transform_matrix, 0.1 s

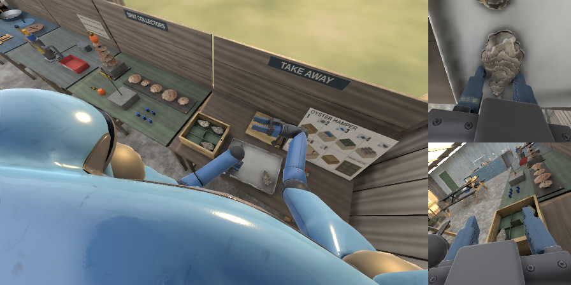R 573 -10 263, -7 100 -1, 94 6 -33, 66. L 379 26 27, -1 0 -100, -26 -97 0, 43. Base. Camera 89 24 878, 43 17 -89, 38 -93 0
right matrix: 0.331 0.941 -0.065 0.573 0.032 0.058 0.998 -0.010 0.943 -0.333 -0.011 0.263; gripper: 0.066
left matrix: 0.966 -0.257 -0.006 0.379 -0.257 -0.966 0.001 0.026 -0.006 0.000 -1.000 0.027; gripper: 0.043
base: 0.000 0.000 0.000

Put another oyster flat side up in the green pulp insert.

left matrix: 0.966 -0.257 -0.005 0.379 -0.257 -0.966 0.001 0.026 -0.005 0.000 -1.000 0.035; gripper: 0.033
base: 0.000 0.000 0.001
